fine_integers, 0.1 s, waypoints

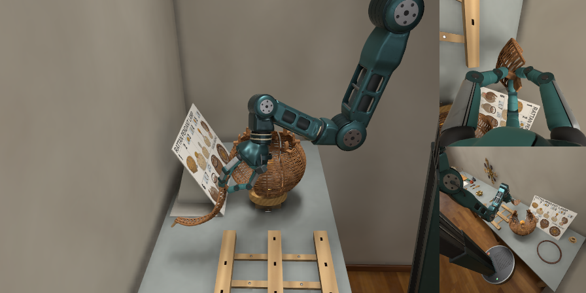R 480 242 238, 62 32 -72, 78 -14 61, 14, tips 0 -18 152, 13 7 152, -12 7 152. Base. Camera 99 1186 855, 34 -83 -44, -93 -35 -7
47979,24212,23756,19459,19033,10593,1448,0,-1820,15189,1261,728,15245,-1200,693,15211,0,0,0

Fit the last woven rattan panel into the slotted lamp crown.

47713,22799,24402,22523,16893,10324,0,0,235,14114,-1327,-865,13350,1295,-804,13415,82,0,-1
